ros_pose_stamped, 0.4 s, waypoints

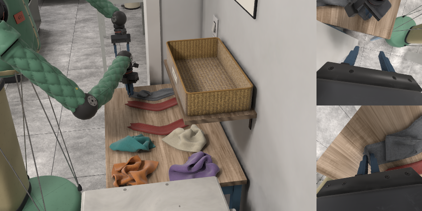R 563 281 794, 9 -3 -100, 95 -31 10, 9. L 507 443 951, 6 -34 -94, -98 -19 0, 59. Base. Camera 861 -1635 1871, -6 85 -52, 100 6 -3
right_pose: {position: {x: 0.5630, y: 0.2807, z: 0.7935}, orientation: {x: 0.808, y: 0.587, z: 0.028, w: 0.040}}
right_gripper: {position: 0.0091}
left_pose: {position: {x: 0.5067, y: 0.4430, z: 0.9511}, orientation: {x: 0.758, y: -0.628, z: 0.135, w: 0.114}}
left_gripper: {position: 0.0587}
base: {forward: 0.0000, left: 0.0000, turn_left: 0.000}

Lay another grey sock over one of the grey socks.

right_pose: {position: {x: 0.5654, y: 0.2788, z: 0.7921}, orientation: {x: 0.806, y: 0.586, z: 0.049, w: 0.067}}
right_gripper: {position: 0.0061}
left_pose: {position: {x: 0.5065, y: 0.4430, z: 0.9513}, orientation: {x: 0.758, y: -0.628, z: 0.135, w: 0.114}}
